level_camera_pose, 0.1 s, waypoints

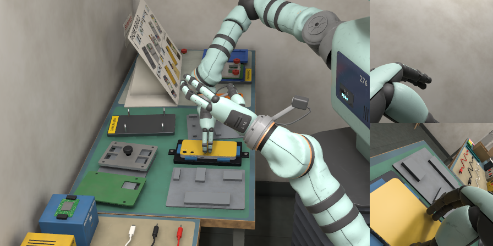R 38 833 1206, 0 100 -1, -12 -1 -99, 48, tips 13 10 105, 18 70 105, 4 70 106. L 28 420 800, -37 -17 91, 83 39 40, 81, tips 13 10 103, 18 -89 104, 3 -89 105. Base. Camera 872, -2 53 85, 100 4 0
R510708552500600499488499401048t500500500i500500500m500500500 L507605450463483591583539540081t500500500i500500500m500500500 B500500500

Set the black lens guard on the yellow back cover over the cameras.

R510706552501600500489500401047m500499499 L507605450463483591583539541081
